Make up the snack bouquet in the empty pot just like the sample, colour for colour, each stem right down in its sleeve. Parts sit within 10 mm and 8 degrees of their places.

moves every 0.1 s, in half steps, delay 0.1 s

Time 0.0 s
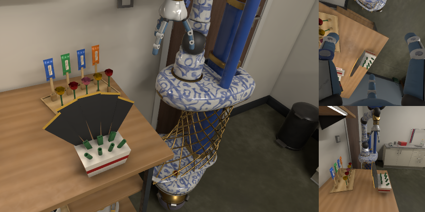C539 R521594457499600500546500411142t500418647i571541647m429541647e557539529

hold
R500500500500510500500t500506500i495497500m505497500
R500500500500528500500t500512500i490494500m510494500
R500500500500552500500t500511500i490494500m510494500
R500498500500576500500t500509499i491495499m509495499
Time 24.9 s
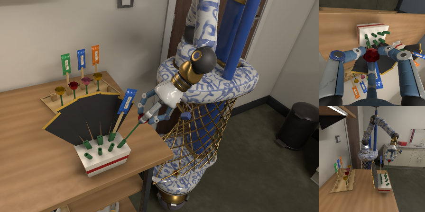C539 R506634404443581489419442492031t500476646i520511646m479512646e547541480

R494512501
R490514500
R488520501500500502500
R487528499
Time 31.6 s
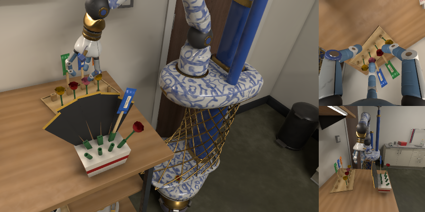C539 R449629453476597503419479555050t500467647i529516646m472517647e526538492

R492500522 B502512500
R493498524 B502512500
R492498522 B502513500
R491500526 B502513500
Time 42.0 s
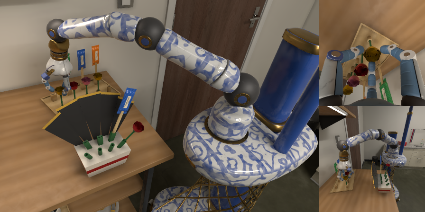C539 R422658464490599503430491571039t500472646i525514646m477513646e504580436

Rt500503501i497498501m503499501
Rt500505500
Rt500506500i496498500m505498500
Rt500502499i498499499m502498499
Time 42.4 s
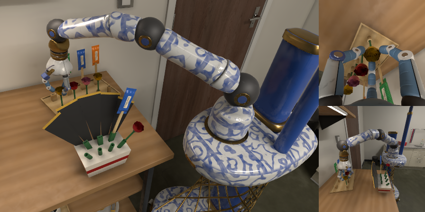C539 R422658464490599503430491571036t500475647i523513647m478513647e504580436

Rt500504498i493496497m506496497
Rt500507497i489493495m510493495
Rt500509497i488493495m512493495
Rm511494495
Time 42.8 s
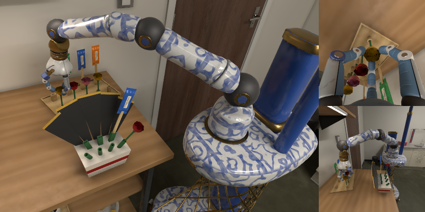C539 R422658464490599503430491571033t500476647i522512646m479512646e504580436

hold
Rt500508497
Rm510495496
Rt500505498i494496498m507497498
R500496500
R500478500
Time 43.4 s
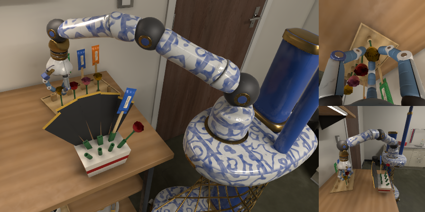C539 R422658464490599503430491571031t500477646i521512646m480512646e504580436

R500460500i493496497
R500446500
R503438497
R516434486
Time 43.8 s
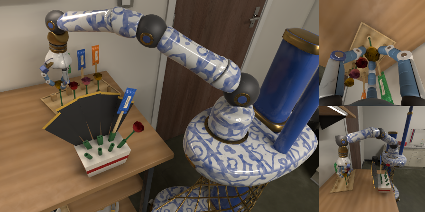C539 R422647464490599503430491571031t500477646i521512646m480512646e505576436

R531432473500502502500
R545426460501504506500
R551420452501504506500
R557418449503504505500t500506497i492496496m508495496
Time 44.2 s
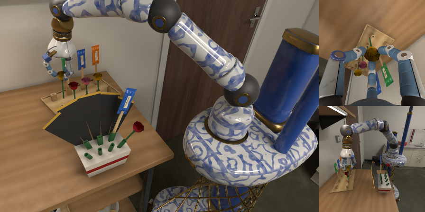C539 R429634457487599504432488572031t500477646i521512646m480512646e512563432

R556420447503506505500t500507497i491495496m509495496
R557422443503506505500t500508497m510494495
R557424443503506505500m509495496
R557426441503506505500i491495496
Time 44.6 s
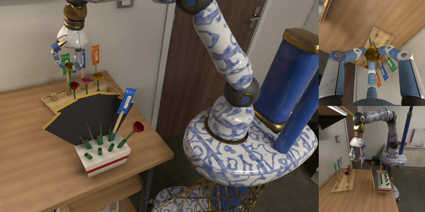C539 R441617445482598507435483574030t500477646i521512646m481511646e528545423

R558426436501506506500t500507497
R560430434503506505500
R562436434504506507500
R567452429504506507500
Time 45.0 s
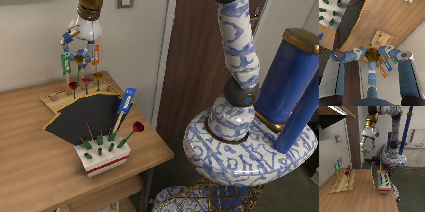C539 R454602432477597510439477576030t500477646i521512646m481511646e546534417

R570470426503506505500
R572500425503506505500
R570530428501506506500
R568552434501506506500
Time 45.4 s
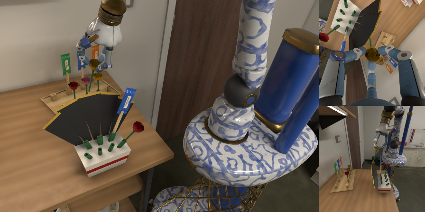C539 R470600415471595514445471578030t500477646i521512646m481511646e568528417

R563566442503506503500
R558576445503506503500
R554580448501504504500
R550582455501504504500
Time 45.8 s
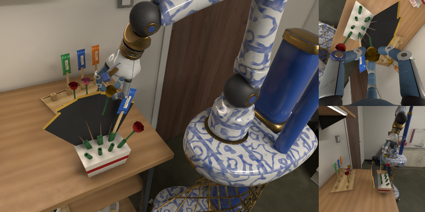C539 R483616403467593517449467580030t500477646i521512646m481511646e574527417

R545576462
R533562471500502500500
R521542481
R510522490t500506498i493495498m508496497
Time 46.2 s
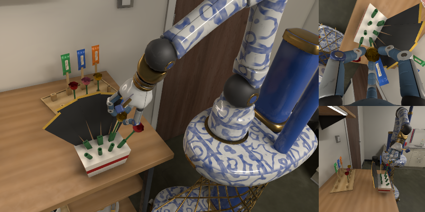C539 R489628397467592519451466580030t500477646i521512646m481511646e572527415

R503506497t500504498i495496498m506497497
hold
hold
Ri494497498m505497498
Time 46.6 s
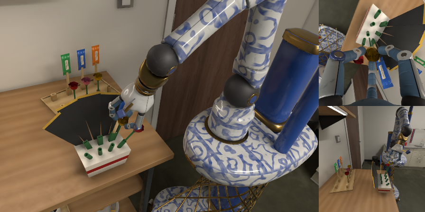C539 R490630396467593518451466580030t500477646i521511646m481511646e571527415

R500500498500500502500
R500508490505500503500
R502514481507500503500
R501516485
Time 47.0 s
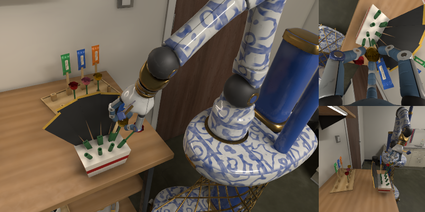C539 R490631394465591521452464580031t500477646i521512646m480511646e570527413

R499514496
R497514503
R495518503
R495526503502500502500
